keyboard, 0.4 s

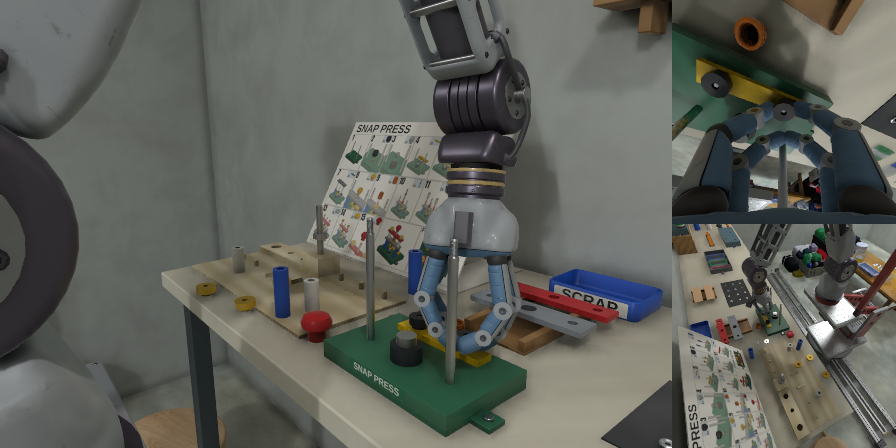R 130 235 468, -9 98 -18, 89 0 -45, 17, tips 19 -16 146, 18 17 146, -18 5 142, -18 -5 142. Camera 1104, -1 22 97, 100 2 0

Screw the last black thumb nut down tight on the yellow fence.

> a8 w11 k1 e48 l3 x15
